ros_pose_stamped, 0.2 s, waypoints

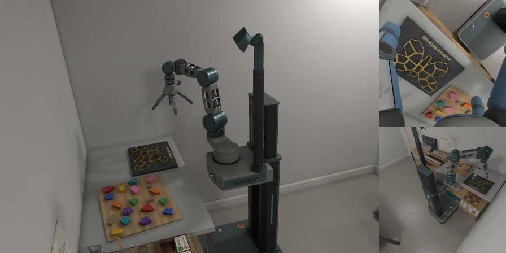R 276 -402 321, 0 0 -100, 0 100 0, 160, tips 0 -93 158, 124 0 138, 0 93 158, -124 0 138. Base. Camera 545 1517 1042, -17 -90 -41, -97 22 -8
pose: {position: {x: 0.2760, y: -0.4019, z: 0.3213}, orientation: {x: 0.000, y: -1.000, z: -0.001, w: 0.000}}
gripper: {position: 0.1604}
thumb: {thumb_x: 0.0000, thumb_y: -0.0933, thumb_z: 0.1576}
index: {index_x: 0.1240, index_y: 0.0000, index_z: 0.1378}
middle: {middle_x: 0.0000, middle_y: 0.0931, middle_z: 0.1576}
ring: {ring_x: -0.1240, ring_y: 0.0000, ring_z: 0.1378}
base: {forward: 0.0000, left: 0.0000, turn_left: 0.000}

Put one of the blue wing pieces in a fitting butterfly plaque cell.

pose: {position: {x: 0.2765, y: -0.4017, z: 0.3216}, orientation: {x: 0.000, y: -1.000, z: 0.000, w: 0.000}}
index: {index_x: 0.1241, index_y: 0.0000, index_z: 0.1377}
ring: {ring_x: -0.1241, ring_y: 0.0000, ring_z: 0.1377}
